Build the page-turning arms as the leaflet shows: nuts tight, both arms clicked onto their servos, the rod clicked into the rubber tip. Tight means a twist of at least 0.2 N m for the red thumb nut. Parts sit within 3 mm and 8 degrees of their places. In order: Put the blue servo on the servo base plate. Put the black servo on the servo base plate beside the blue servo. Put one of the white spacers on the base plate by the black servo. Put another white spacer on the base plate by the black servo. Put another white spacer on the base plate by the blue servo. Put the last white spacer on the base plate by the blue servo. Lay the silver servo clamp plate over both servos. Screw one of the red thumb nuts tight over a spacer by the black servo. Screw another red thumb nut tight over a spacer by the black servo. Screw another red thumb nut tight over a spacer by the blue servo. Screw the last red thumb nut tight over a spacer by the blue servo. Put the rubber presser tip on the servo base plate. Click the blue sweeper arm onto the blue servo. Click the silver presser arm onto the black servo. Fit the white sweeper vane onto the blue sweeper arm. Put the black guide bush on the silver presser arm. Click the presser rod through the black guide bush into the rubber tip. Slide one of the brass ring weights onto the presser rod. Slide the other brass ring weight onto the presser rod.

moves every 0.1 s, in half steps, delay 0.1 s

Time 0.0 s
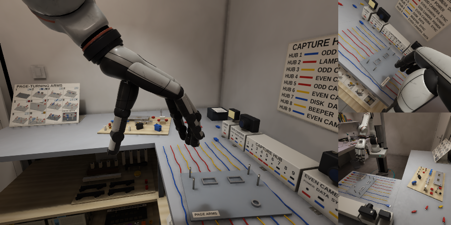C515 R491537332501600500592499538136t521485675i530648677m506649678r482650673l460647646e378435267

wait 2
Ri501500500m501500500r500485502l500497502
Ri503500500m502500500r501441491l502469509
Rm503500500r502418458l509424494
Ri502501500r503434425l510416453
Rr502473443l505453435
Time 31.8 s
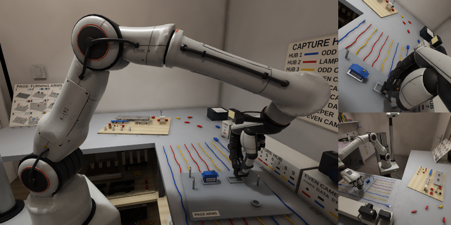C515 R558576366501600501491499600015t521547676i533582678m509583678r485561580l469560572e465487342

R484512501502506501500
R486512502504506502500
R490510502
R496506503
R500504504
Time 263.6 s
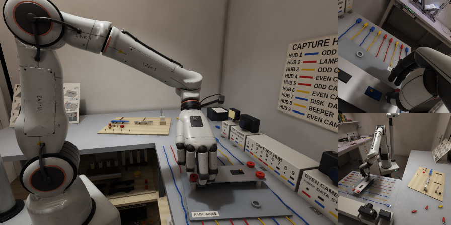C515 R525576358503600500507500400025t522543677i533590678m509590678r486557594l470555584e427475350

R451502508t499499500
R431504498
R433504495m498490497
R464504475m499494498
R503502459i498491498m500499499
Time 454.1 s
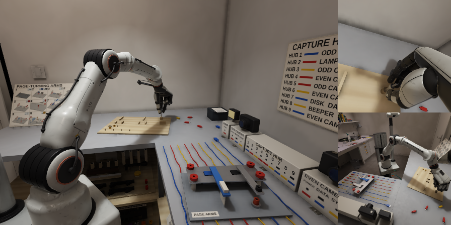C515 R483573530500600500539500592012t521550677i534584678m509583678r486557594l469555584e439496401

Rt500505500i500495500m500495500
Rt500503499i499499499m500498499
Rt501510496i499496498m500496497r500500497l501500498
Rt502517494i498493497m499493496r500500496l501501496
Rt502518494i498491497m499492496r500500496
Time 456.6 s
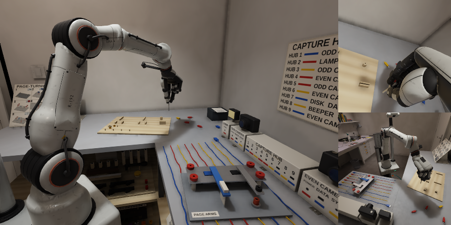C515 R499547489500600501539499592002t521555676i534580678m508577677r485561580l469559572e434478368

R541500393
R541500393
R542500396
R542498396
R539500397
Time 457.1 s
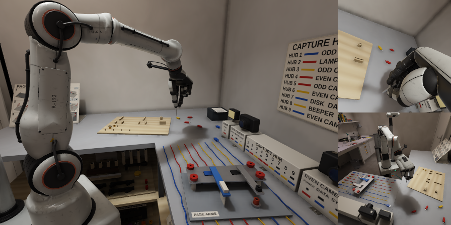C515 R510547464500600501539499592002t520555676i534580678m508577677r485561579l468559572e429476356

R539500397
R542500396
R542500396
R541500398
R541500398
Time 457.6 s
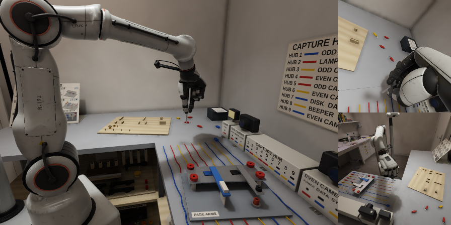C515 R521547435501600501539499592002t520555676i534580678m508577677r485561579l468559572e424475349

R542500396
R542498396
R542500396
R542500396
R542500396497500501500
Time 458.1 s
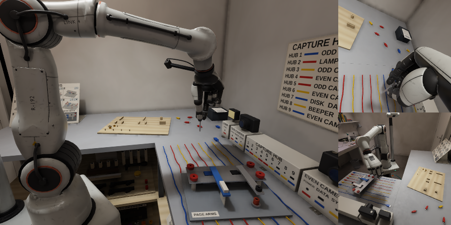C515 R533547407501600500539499592002t520555676i534579678m508577677r485561579l468559572e424475348

R542500396t503515495
R542500396
R542500396497500501500
R542500396i497488495
R542502396
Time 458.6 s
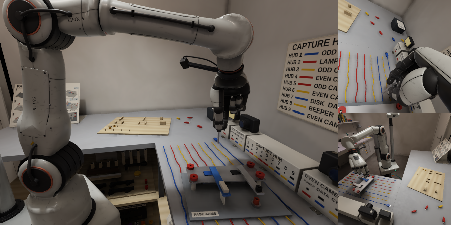C515 R544546379501600500539499592001t521556676i534580678m508576677r485561579l468559572e432476347

R541502398
R540502399
R539506403
R535512414
R532520424
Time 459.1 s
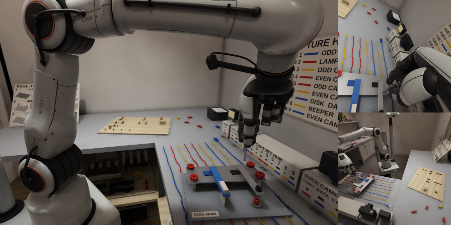C515 R555547352500600500539500592001t521556676i535579678m508576677r485561579l468559572e446479341

R523530442
R515536463498500499500
R506524483
R500508496t503512496m500498499
Rt503511497i497489496
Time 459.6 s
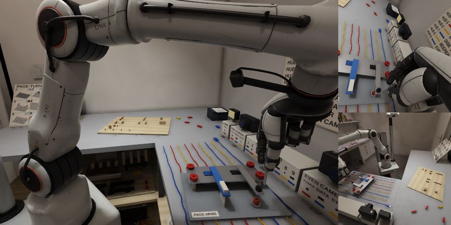C515 R561554338500600500539500592001t521556676i535579678m508576677r485561579l468559572e454482336

Rt503509497i497490496m501499500
hold
hold
hold
R496500503
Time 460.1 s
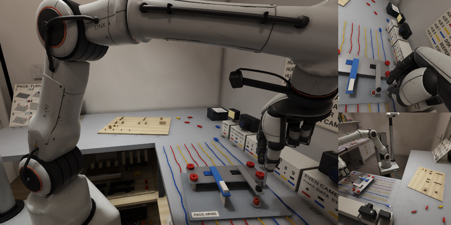C515 R561554338500600499539501592002t521555676i535580678m509576677r485561579l468559572e454482336

hold
hold
hold
R495504504503500499500
R492510507508500497500
R490514506511500497500
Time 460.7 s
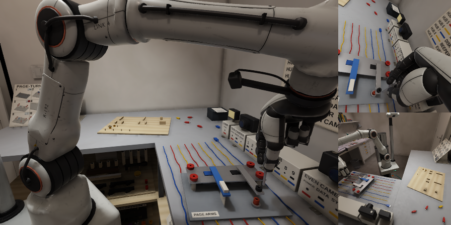C515 R560555339501600501539499592002t521555676i535580678m509576677r485561579l468559572e453482336

R491512504508500497500
R495508504505500498500
R500506504
R501506503
R501504503
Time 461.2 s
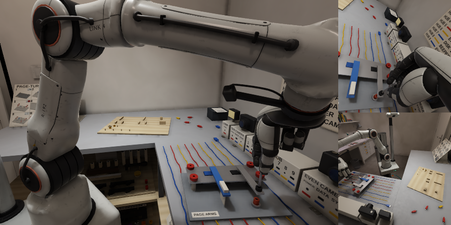C515 R560558340503600506539493592002t521555676i535580678m509576677r485561579l468559572e452482336

R499504502
R497504501
hold
hold
hold
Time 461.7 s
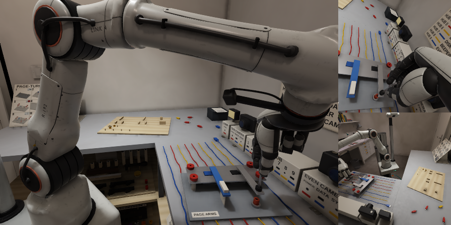C515 R560560340503600506539493592002t521555676i535580678m509576677r485561579l468559572e453482336

R498512499
R498524499
R499530502
R499528502
R497528501
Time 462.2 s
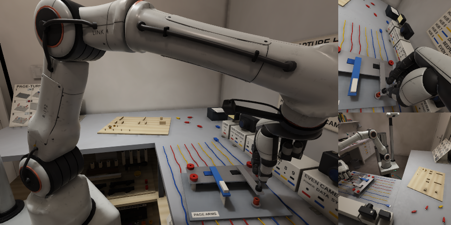C515 R560565340502600506539493592002t521555676i535580678m509576677r485561579l468559572e454482335

R498526499
R497516501
hold
hold
hold
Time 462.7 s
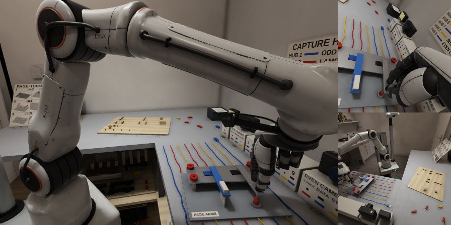C515 R560570340502600506539493592002t521555676i535580678m509576677r485561579l468559572e455483335

hold
R500510500t504512497i497489496
R500518500t504512496
R497514501i496488495
Rt503514495i496487495m500497499
Rt504516494i496485494m500496498
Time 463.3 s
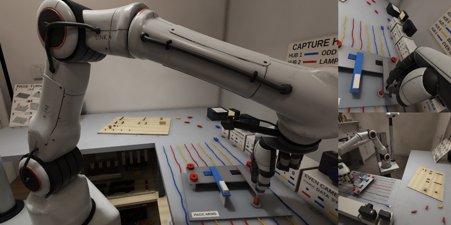C515 R560571340503600507539493592001t522556676i534580678m509576677r485561579l468559572e455483335

Rt504519493i496484494m500495498
R498510499i496485494
R496514498
R495518497
R495518497
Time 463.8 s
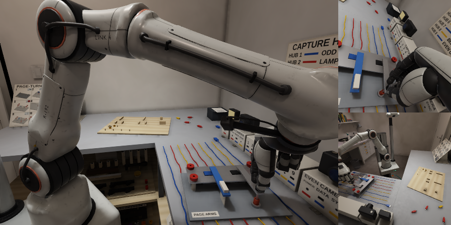C515 R560571340503600507539493592001t522556675i534580678m509576677r485561579l468559572e455483335

hold
R498516499
hold
hold
R498508499t503518494m500497499
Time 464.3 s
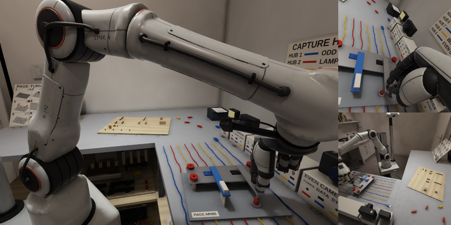C515 R560571340503600507539492592001t522556675i534580678m509575676r485561579l468559572e455483335

R498500499
R497492501
R497484501
hold
hold
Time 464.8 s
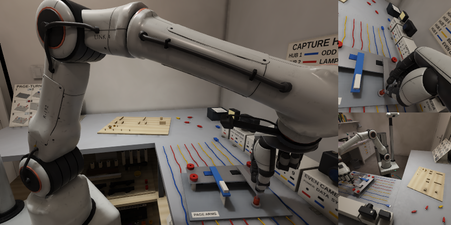C515 R559570340503600506539493592001t522556676i534580678m509576677r485561579l468559572e454483335

R498498499
hold
hold
hold
R497506501
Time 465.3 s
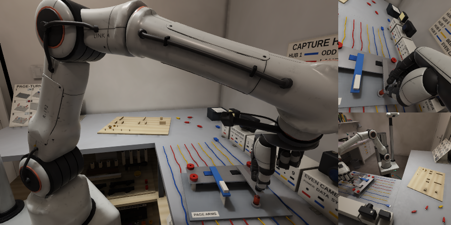C515 R559569339503600506539493592001t522556676i534581678m509576677r485561579l468559572e454483335

R496512503
R496510503
hold
hold
Rt502513495i497488495m500498499
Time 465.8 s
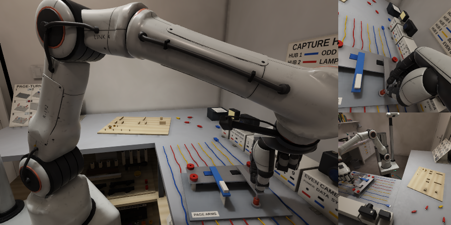C515 R559571340503600506539493592001t522556676i534581678m509576677r485561579l468559572e454483335

Rt501505499i499496499m500499500
Rt500499500i500501500m500501500
Rt500499500i500501500
Rt500498500i500501500m500502500
Rt500498500i499501500m500503500
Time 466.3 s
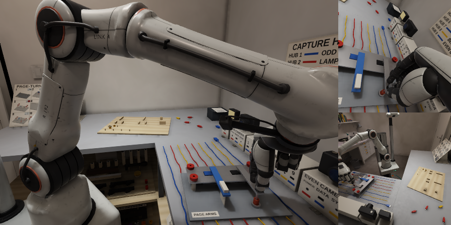C515 R559571340503600506539493592004t522555676i534583678m508577677r485561579l468559572e454483335

Rt500494500i499505499m500509500r500499502l500499502
Rt500491500i499508499m501514501
Rm501512501r500497508l501497507
Rt500496501i500501501m500504501r500498506l501499504
Rt500498501r501496506l502498507
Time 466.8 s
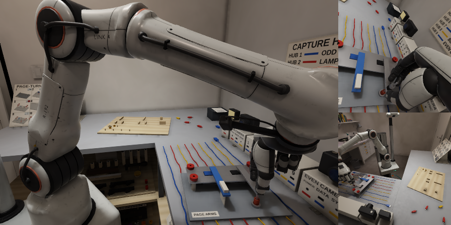C515 R559571340503600506539493592024t521546676i533591678m509590677r485559583l468557575e454483335

Rm500498500r501498505l501499506
Rl501499505
Rr500500502
Rr499501502
R497494501l500500501
R497472501r500501502
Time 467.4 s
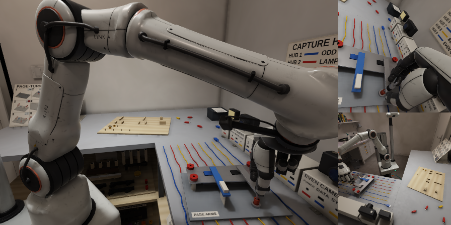C515 R559571340503600506539493592025t521543677i533590679m509590678r486556592l470555584e454483335

R500448500
R500438500
R497438501
R499438502
R499440502
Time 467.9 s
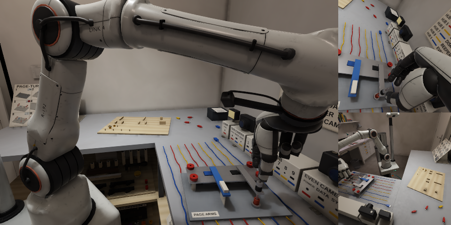C515 R559559340503600506539493592025t521543677i533590679m509590678r486557594l469555585e452482336

R499462502
hold
hold
hold
hold
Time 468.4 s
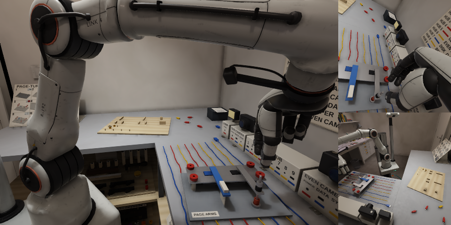C515 R559551340503600506539493592025t521543677i533590679m509590678r486557594l469555585e451481336

Rt500498500i500503500m500499500
Rt499486502i499517503m499489491
Rt500466503i495534503m498474467
Rt500454500i494543500m499476446
Rt501463497i491535495m501487449
Rt501475495i493522494m502499467
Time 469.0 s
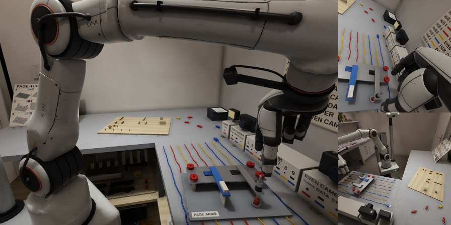C515 R559551340503600506539493592064t521509680i529626682m507563640r486557594l469555585e451481336

hold
Rm500501494
hold
hold
hold
R475504539500506500500t499508502i499501500
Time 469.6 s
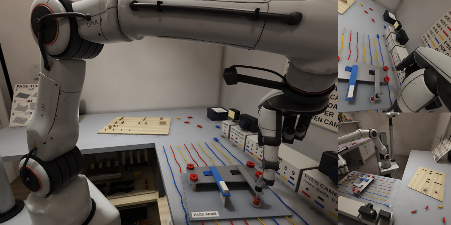C515 R559551340503600506539493592096t522484675i522642678m509562606r486557594l469555585e451481336

R454510580497512501500t499514502i499495500
R444510597496514500500t500516501i500490500
R445510593497514501500t500511500i500490500
R444510592500514500500t500510499i500490499
R445510591500514500500t500512500i500490500
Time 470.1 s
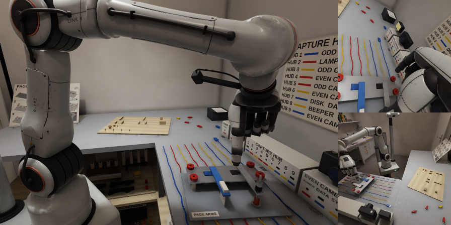C515 R549553358502600504548495588074t521502677i521632678m509562606r486557594l469555585e435476344

R443510590500514500500t500512500i500490500
R442512592500514500500t500511500i500488500
R440512591500514500500t500510496i500489496
R441512589500514500500t500509491i500489488
R440512586500514500500t501510483i502488480
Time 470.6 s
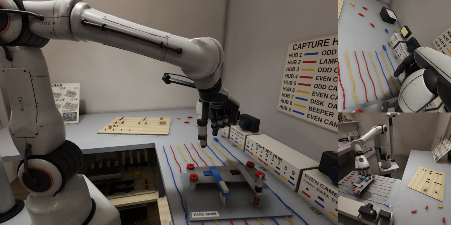C515 R533557383502600502560497580046t521520676i521613677m509562606r486557594l469555585e415475347

R440512586500514500500t501505487i502490484
R438512585500514500500t501503491i502490492
R437512583502514501500t501507494i501491498
R436512582502514501500t502512496i501494500
R436512582500514500500i500495500
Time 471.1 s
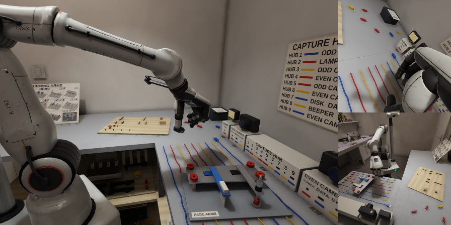C515 R517560407502600501570498571025t523532657i524594657m509562605r486557594l469555585e402477340

R435512579500514500500t501506499i500497500
R434510576502514501500t500501500
R432512575501514503500t500501500
R430512574501514503500t499497500
R428512575501514503500t500501499i501496499m500500499r500500499l501500499
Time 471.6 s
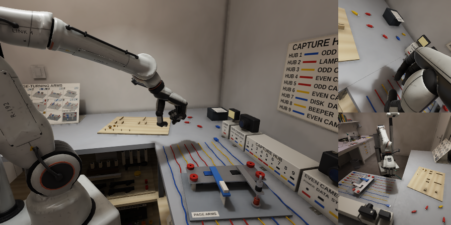C515 R498564428502600499579499561013t524542655i525590657m509562605r486557594l469555585e404478331

R425512572502514501500t500502500i500499500m500500501r499500500l501500500
R424514569502514501500t500504499i500497499m500500499l500500499
R421514567501516503500t500501500i499501500m500500501r500500501l500500501
R420512565501516503500i500501500
R417512561501514503500l501500500
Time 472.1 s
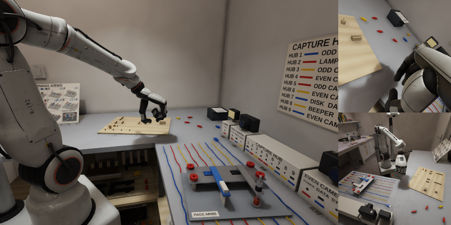C515 R477567448502600499587499549010t524544654i525588656m509561605r486557594l470555584e415476334

R414514555500512504500
R411514551500514504500
R411512547501514503500
R407512545501512503500
R406512544501512503500
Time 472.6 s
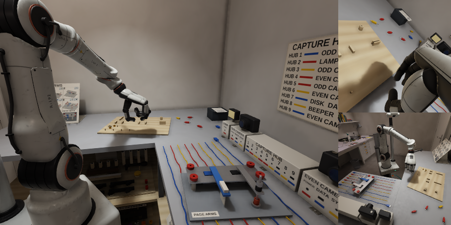C515 R453571463502600500593499536011t524543654i525590657m509562606r486557594l470555585e420475348

R407512545500514504500
R407512545498514504500
R408512543498514504500
R412514540500512504500
R417516539501512503500
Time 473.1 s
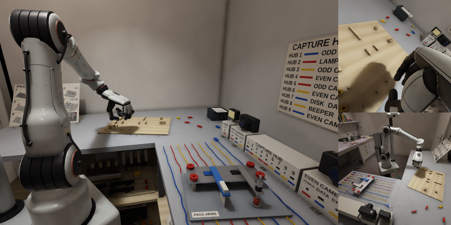C515 R426574476502600500597499523011t524543654i525590657m509562606r486557594l470555585e415477367

R426522534501510503500
R434528532500508504500
R454534524498506504500
R470538514499504502500
R486526506501502503500
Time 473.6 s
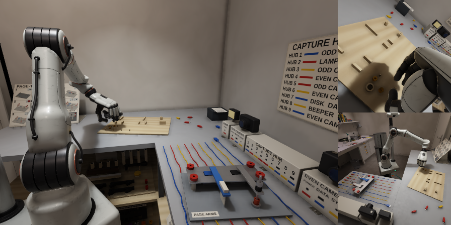C515 R407581485501600500599499513011t524543654i525590657m509562606r486557594l470555585e407483383

R497508501
hold
hold
hold
hold
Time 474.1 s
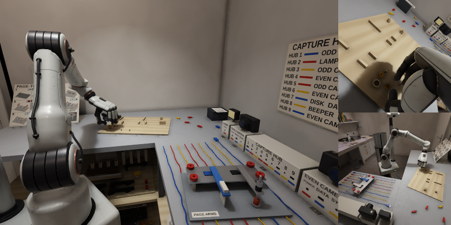C515 R405585486500600500599500513011t524543654i525590657m509562606r486557594l470555585e406485385

hold
R502498496
hold
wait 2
R504512506
R505526512
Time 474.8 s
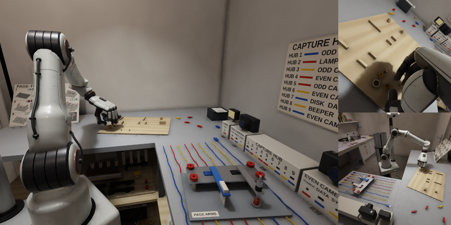C515 R405585486500600500599500513011t524543654i525590657m509562606r486557594l470555585e406484385

R503534508
R501528503
R501516498
hold
hold
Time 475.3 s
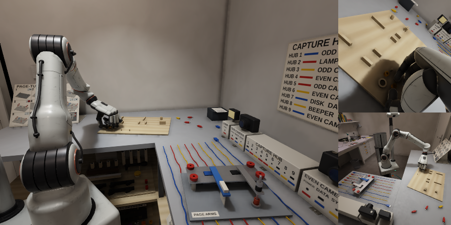C515 R405592488500600500599500513011t524543654i525589656m509562606r486557594l470555585e405486388

Rt500505500i500496501
hold
Rt500504500i500496500
Rt500503500i500495500
hold
Rt500503500i500496501
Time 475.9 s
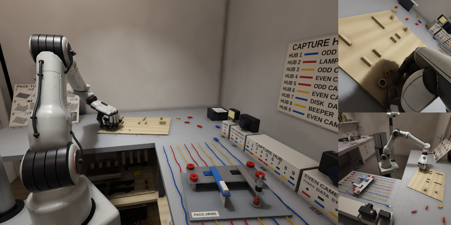C515 R405592488500600500599500513003t524549654i525585656m509561605r486557594l470555585e405486388

Rt500503500i500496501
Rt500503500i500496501
Rt500500499i500499499r500500499
Rt501502498i501497498m500500497r500501497l500501498
Rt501505497i501495497m500499495r500500496l501500496
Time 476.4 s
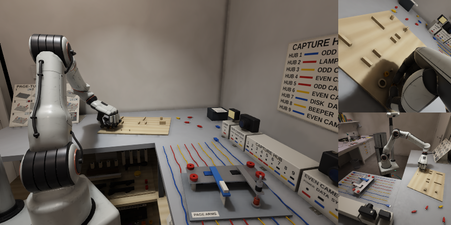C515 R405591488500600500599500513000t524551655i526581657m509561605r486557594l470555585e405486388

Rr500500496l501501496
Rt501506498i501495498m500500495r500500496l501501496
Rm500500495r500500496l501501496
Rm500500496r500501496l500501497
Rm500500496r500501496l500501497
